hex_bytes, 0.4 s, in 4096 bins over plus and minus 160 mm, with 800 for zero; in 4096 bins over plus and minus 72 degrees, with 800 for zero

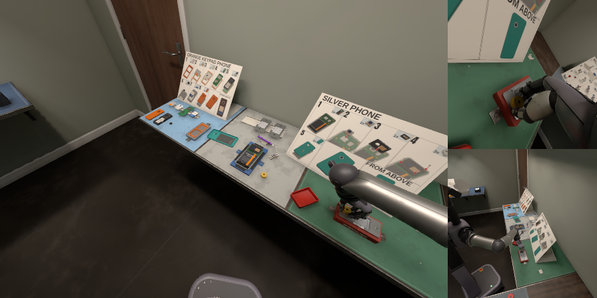R 422 546 223, 0 100 0, 94 0 -34, 17, tips 8 24 104, 18 54 105, 4 54 106, -10 49 102. Base. Camera 586, 0 73 68, 100 0 0

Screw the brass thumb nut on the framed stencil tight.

7FB8047578018007DEB4D79473682E80D8898187FF874818800833800800800800
